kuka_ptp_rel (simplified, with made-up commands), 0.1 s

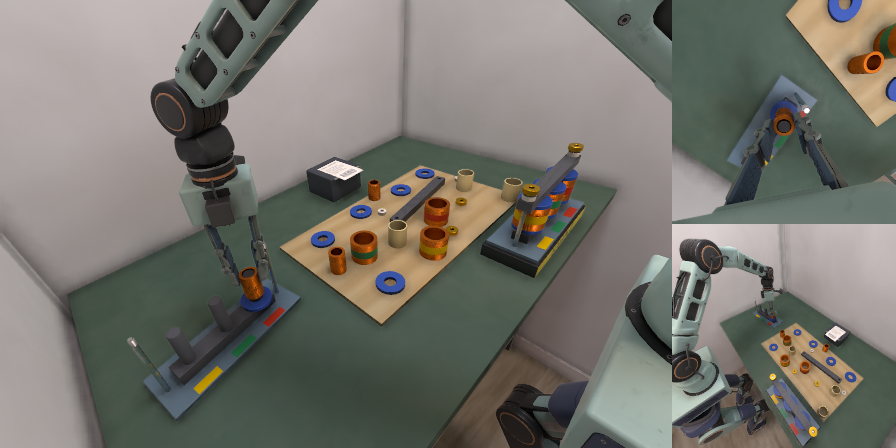R joints -26 44 -3 81 3 55 53, 559 243 906, 0 0 -100, -50 -86 0, 33. Torso joints 349. Base. Camera 130 384 1276, 64 -52 -57, -68 -73 -9

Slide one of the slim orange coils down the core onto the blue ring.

PTP_REL {A1 0.00, A2 0.31, A3 0.01, A4 -0.01, A5 0.01, A6 -0.30, A7 -0.01}
GRIP(27.7)
